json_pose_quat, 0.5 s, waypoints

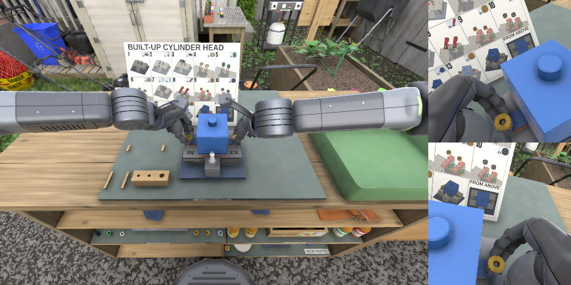R 461 -73 97, 11 32 -94, 95 -32 0, 19, tips 14 30 124, 24 63 126, 6 65 126, -9 40 59, -21 40 54. L 462 83 97, -3 -33 -94, -100 8 1, 18, tips 16 -29 124, 24 -63 125, 6 -62 124, -9 -40 59, -21 -40 54. Base. Head 0 45. Camera 72 -1 494, 68 0 -73, 0 -100 0
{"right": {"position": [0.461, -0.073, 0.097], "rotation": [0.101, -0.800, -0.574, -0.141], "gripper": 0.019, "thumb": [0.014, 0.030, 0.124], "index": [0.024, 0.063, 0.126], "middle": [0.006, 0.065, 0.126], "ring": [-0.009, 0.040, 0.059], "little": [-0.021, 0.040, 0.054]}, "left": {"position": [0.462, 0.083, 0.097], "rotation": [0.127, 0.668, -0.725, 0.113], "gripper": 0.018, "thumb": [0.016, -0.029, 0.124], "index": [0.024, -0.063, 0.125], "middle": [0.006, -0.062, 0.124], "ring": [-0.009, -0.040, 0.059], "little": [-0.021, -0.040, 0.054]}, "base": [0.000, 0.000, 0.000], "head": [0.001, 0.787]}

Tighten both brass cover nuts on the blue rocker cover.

{"right": {"position": [0.461, -0.073, 0.098], "rotation": [0.056, -0.925, -0.339, -0.163], "gripper": 0.003, "thumb": [0.015, 0.037, 0.123], "index": [0.023, 0.059, 0.124], "middle": [0.006, 0.060, 0.124], "ring": [-0.010, 0.041, 0.057], "little": [-0.021, 0.041, 0.052]}, "left": {"position": [0.463, 0.083, 0.096], "rotation": [0.157, 0.448, -0.877, 0.077], "gripper": 0.004, "thumb": [0.016, -0.035, 0.122], "index": [0.024, -0.059, 0.124], "middle": [0.006, -0.061, 0.123], "ring": [-0.010, -0.042, 0.057], "little": [-0.021, -0.041, 0.052]}}
